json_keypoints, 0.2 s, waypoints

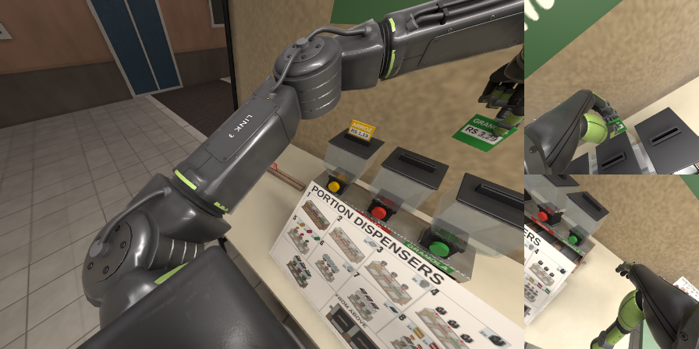R 330 -299 328, 0 1 -100, 100 1 0, 96, tips 15 -26 115, 21 120 115, 4 120 116, -13 121 113, -28 116 93. L 619 -32 452, 8 -10 -99, -100 1 -8, 0, tips 15 -39 124, 24 -53 125, 6 -53 125, -10 -43 56, -22 -42 51. Base. Head 47 43. Camera 79 58 615, 50 53 -68, 73 -68 0
{"right": {"points": [330.3, -299.4, 448.4, 271.9, -299.2, 328.7, 387.9, -298.4, 328.2], "thumb": [15.1, -26.1, 114.9], "index": [20.8, 119.8, 115.0], "middle": [3.5, 120.1, 116.2], "ring": [-12.9, 120.9, 112.8], "little": [-27.8, 116.1, 93.2]}, "left": {"points": [609.4, -19.6, 571.1, 609.1, -31.9, 451.4, 629.1, -32.2, 453.0], "thumb": [15.2, -39.1, 123.8], "index": [24.0, -53.0, 125.2], "middle": [6.5, -52.9, 124.8], "ring": [-10.1, -43.3, 55.7], "little": [-21.8, -41.8, 51.1]}, "base": [0.0, 0.0, 0.000], "head": [0.818, 0.751]}

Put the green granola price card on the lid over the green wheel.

{"right": {"points": [330.4, -299.2, 448.3, 272.0, -299.0, 328.5, 388.0, -298.2, 328.2], "index": [20.8, 119.6, 115.1], "middle": [3.5, 120.0, 116.2], "ring": [-12.8, 120.9, 112.7], "little": [-28.7, 117.8, 91.5]}, "left": {"points": [593.5, -70.4, 560.0, 592.7, -81.8, 440.1, 613.0, -82.3, 441.8], "thumb": [17.0, -55.3, 116.7], "index": [22.1, -45.0, 122.1], "middle": [5.3, -45.1, 120.8], "ring": [-10.4, -42.8, 55.8], "little": [-21.2, -41.4, 51.6]}, "base": [0.0, 0.1, 0.000]}
